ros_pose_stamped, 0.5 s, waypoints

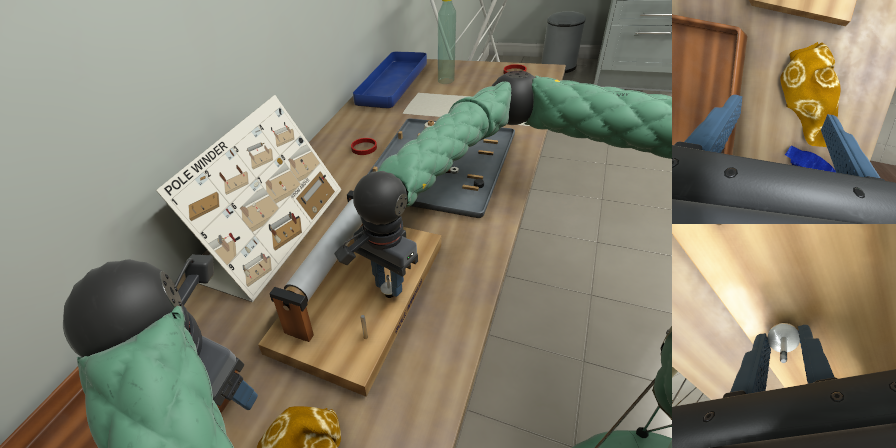R 599 245 63, -1 0 -100, 100 1 -1, 30. L 546 622 258, 18 -22 -96, -96 -26 -12, 82. Base. Camera 182 702 732, 59 -50 -63, -72 -68 -13
right_pose: {position: {x: 0.5993, y: 0.2454, z: 0.0629}, orientation: {x: -0.702, y: -0.712, z: 0.003, w: 0.002}}
right_gripper: {position: 0.0301}
left_pose: {position: {x: 0.5456, y: 0.6218, z: 0.2577}, orientation: {x: 0.782, y: -0.607, z: 0.140, w: 0.032}}
left_gripper: {position: 0.0819}
base: {forward: 0.0000, left: 0.0000, turn_left: 0.000}

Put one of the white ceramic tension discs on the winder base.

right_pose: {position: {x: 0.5992, y: 0.2452, z: 0.0601}, orientation: {x: -0.702, y: -0.712, z: -0.003, w: 0.005}}
right_gripper: {position: 0.0601}
left_pose: {position: {x: 0.5455, y: 0.6222, z: 0.2573}, orientation: {x: 0.784, y: -0.604, z: 0.141, w: 0.031}}
base: {forward: 0.0000, left: 0.0000, turn_left: 0.001}
